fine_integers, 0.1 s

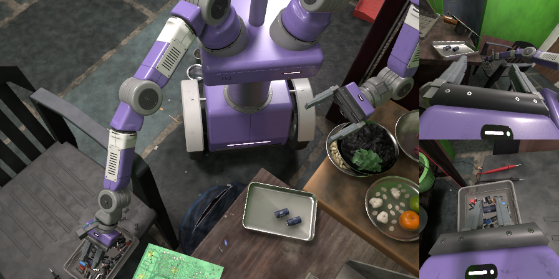R 629 -580 502, 59 -46 -66, -61 -79 1, 31. L 425 80 865, 38 -92 -7, -92 -38 12, 94. Camera 890 -251 1739, -45 5 -89, 10 99 0
62941,-57999,50157,25025,-8434,11236,3113,42477,7995,86469,15856,-9320,13657,9400

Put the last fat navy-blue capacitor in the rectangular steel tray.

62794,-57923,53207,25064,-8477,11204,2461,42488,8008,86453,15854,-9326,13657,9400
